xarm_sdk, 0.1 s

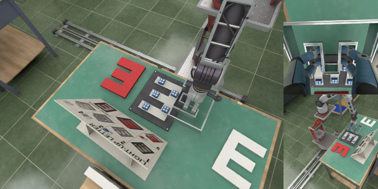R 631 65 81, 0 0 -100, 100 2 0, 45, tips 18 -30 146, 18 31 146, -18 31 146, -18 -30 146. Base. Camera 995 70 801, -35 -29 -89, -52 85 -7
arm.set_servo_cartesian([630.7, 64.8, 81.2, -179.9, -0.1, 91.2])
arm.set_gripper_position(306)
arm.move_thumb(18.4, -30.3, 145.9)
arm.move_index(18.4, 31.1, 146.0)
arm.move_middle(-18.4, 31.1, 146.1)
arm.move_ring(-18.4, -30.3, 146.1)
base.move(0.0, 0.0, 0.0)

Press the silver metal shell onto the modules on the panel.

arm.set_servo_cartesian([636.2, 17.3, 81.2, -179.9, -0.1, 90.7])
arm.set_gripper_position(204)
arm.move_thumb(18.4, -6.2, 137.9)
arm.move_index(18.4, -4.9, 132.0)
arm.move_middle(-18.4, -4.9, 132.0)
arm.move_ring(-18.4, 4.8, 132.0)
base.move(0.0, -0.1, 0.0)
